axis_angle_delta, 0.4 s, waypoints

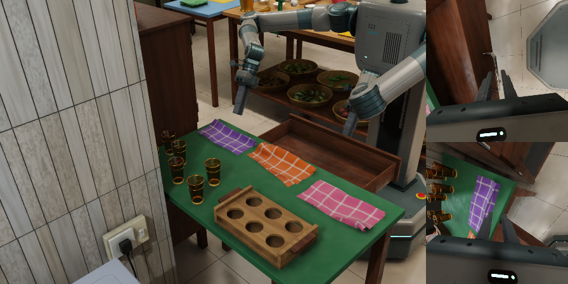R 615 -347 810, 55 15 -82, -79 -21 -57, 26. L 301 -13 685, 45 -1 -89, -89 -1 -45, 24. Base. Camera 1695 837 1648, -53 -67 -52, -76 65 -7

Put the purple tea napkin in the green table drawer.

right position: 0.0 0.0 0.1; rotation: -0.27 0.95 -0.13 0.1; gripper: 3.0
left position: -0.2 -0.1 0.7; rotation: 0.05 1.00 -0.07 7.0
base: 0.0 0.0 0.0
